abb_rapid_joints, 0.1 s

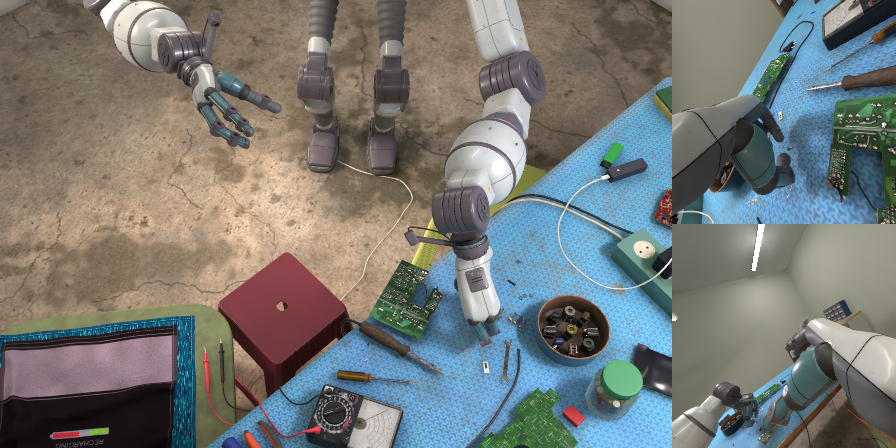R joints 58 52 -19 124 42 -22 79, 752 -158 274, 39 89 -26, 87 -25 43, 119, tips 21 -14 152, 30 130 154, 6 130 155. L joints 93 20 -36 64 11 -82 31, 1012 278 17, -7 21 -97, -96 -28 0, 12, tips 24 -35 133, 26 -81 135, 8 -54 93. Torso joints 266. Camera 1746 44 1397, -56 -3 -83, -6 100 0
T_ROB_R: MoveAbsJ [57.8,51.6,-18.9,123.8,41.8,-22.3,78.7], vmax, fine, tool0;
T_ROB_R: g_MoveTo 119.0;
T_ROB_R: Set_thumb [21.3,-13.6,151.9];
T_ROB_R: Set_index [29.9,129.6,153.6];
T_ROB_R: Set_middle [5.8,130.3,154.5];
T_ROB_L: MoveAbsJ [93.3,19.7,-36.2,63.7,11.0,-82.2,31.1], vmax, fine, tool0;
T_ROB_L: g_MoveTo 11.8;
T_ROB_L: Set_thumb [24.2,-35.4,133.2];
T_ROB_L: Set_index [26.1,-80.9,135.5];
T_ROB_L: Set_middle [8.5,-54.4,92.6];
Set_torso [265.5];

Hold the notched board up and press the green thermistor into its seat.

T_ROB_R: MoveAbsJ [68.9,56.6,-30.9,119.5,53.0,-18.4,67.0], vmax, fine, tool0;
T_ROB_R: Set_thumb [21.2,-13.5,151.9];
T_ROB_R: Set_index [30.0,129.5,153.6];
T_ROB_R: Set_middle [5.7,130.2,154.5];
T_ROB_L: MoveAbsJ [91.1,21.3,-32.6,66.3,16.2,-79.4,32.4], vmax, fine, tool0;
T_ROB_L: g_MoveTo 12.5;
T_ROB_L: Set_thumb [24.2,-35.7,133.2];
T_ROB_L: Set_index [25.8,-81.5,135.5];
T_ROB_L: Set_middle [8.4,-54.1,92.5];
